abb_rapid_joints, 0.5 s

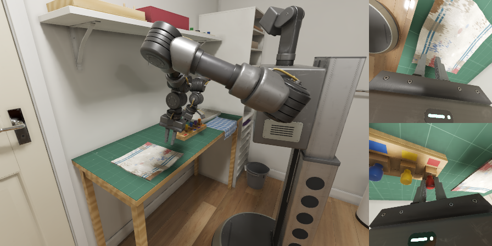R joints 98 27 -110 116 -63 -25 158, 545 -145 848, 41 13 -90, -30 95 0, 20. L joints 116 14 -124 117 -57 -1 98, 498 130 891, 20 0 -98, 98 0 20, 22. Torso joints 662. Base. Camera 158 826 1263, 33 -88 -34, -94 -35 0
T_ROB_R: MoveAbsJ [98.0,26.6,-110.4,115.6,-62.5,-24.8,158.2], vmax, fine, tool0;
T_ROB_R: g_MoveTo 19.9;
T_ROB_L: MoveAbsJ [115.8,14.3,-123.6,116.9,-57.0,-0.6,98.4], vmax, fine, tool0;
T_ROB_L: g_MoveTo 21.7;
Set_torso [662.3];
Set_base [0.0,0.0,0.0];

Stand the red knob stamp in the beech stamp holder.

T_ROB_R: MoveAbsJ [97.3,26.6,-110.5,115.3,-62.2,-25.5,157.7], vmax, fine, tool0;
T_ROB_R: g_MoveTo 44.9;
